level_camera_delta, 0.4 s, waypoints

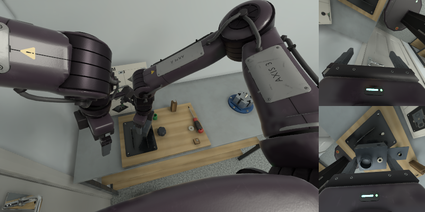R -78 583 338, -10 99 3, 30 0 95, 85. L -183 378 180, -26 96 -10, 56 6 -83, 110. Base. Head -17 52. Camera 751, 0 79 61, 100 0 0

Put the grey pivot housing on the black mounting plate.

R472516481500441502490 L499500500 B500500500
